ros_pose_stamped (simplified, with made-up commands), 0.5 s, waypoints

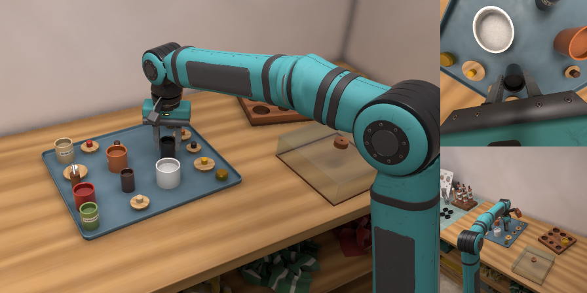R 603 432 53, 0 0 -100, 15 99 0, 39. Base. Camera -353 460 748, 80 -13 -59, -13 -99 4
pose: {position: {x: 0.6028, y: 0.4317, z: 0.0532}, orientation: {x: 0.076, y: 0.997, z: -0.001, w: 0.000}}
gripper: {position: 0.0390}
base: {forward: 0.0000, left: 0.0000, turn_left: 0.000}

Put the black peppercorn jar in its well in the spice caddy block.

pose: {position: {x: 0.6562, y: 0.3339, z: 0.1055}, orientation: {x: 0.076, y: 0.997, z: -0.001, w: 0.000}}
gripper: {position: 0.0000}
base: {forward: -0.0001, left: -0.0001, turn_left: 0.000}
